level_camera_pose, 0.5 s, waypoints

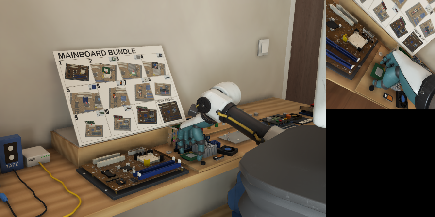R 87 405 996, -1 100 1, -66 -1 75, 38, tips 15 10 124, 15 83 126, 6 43 75, -10 40 66, -21 39 59. Base. Camera 432, 0 26 97, 100 -1 0
R522601499499600501434499575038t500500500i500500500m500500500r500500500l500500500 B500500500

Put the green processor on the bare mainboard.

R522603499499600501433498575038m500500499r500500501l500500501 B500499500
